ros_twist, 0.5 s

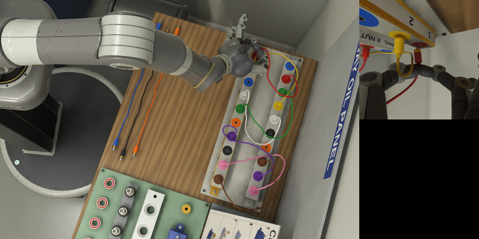R 741 192 70, 64 53 -55, -64 77 0, 0, tips 0 -12 157, 30 111 167, 0 8 161, -30 111 167. Base. Camera 543 -364 1408, -2 23 -97, 99 10 0

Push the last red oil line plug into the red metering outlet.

twist: {linear: {x: 0.001, y: 0.001, z: 0.025}, angular: {x: 0.00, y: 0.00, z: 0.00}}
gripper: {position: 0.000}
thumb: {thumb_x: 0.000, thumb_y: 0.000, thumb_z: 0.000}
index: {index_x: 0.000, index_y: 0.000, index_z: 0.000}
middle: {middle_x: 0.000, middle_y: 0.000, middle_z: 0.000}
ring: {ring_x: 0.000, ring_y: 0.000, ring_z: 0.000}
cmd_vel: {linear: {x: 0.000, y: 0.000}, angular: {z: 0.000}}
